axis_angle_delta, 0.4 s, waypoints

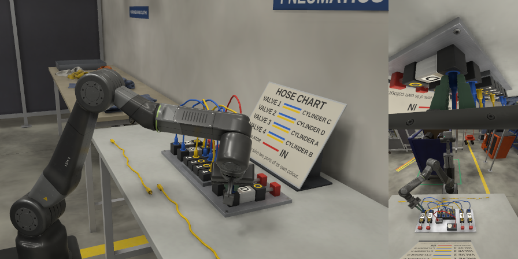R 575 -240 72, 35 61 -71, -87 50 0, 12. Base. Camera 69 -1106 551, 39 87 -30, 92 -40 2

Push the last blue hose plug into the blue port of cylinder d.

position: -0.1 0.1 0.2; rotation: 0.52 0.38 0.77 0.1; gripper: 2.4
base: 0.0 0.0 0.0
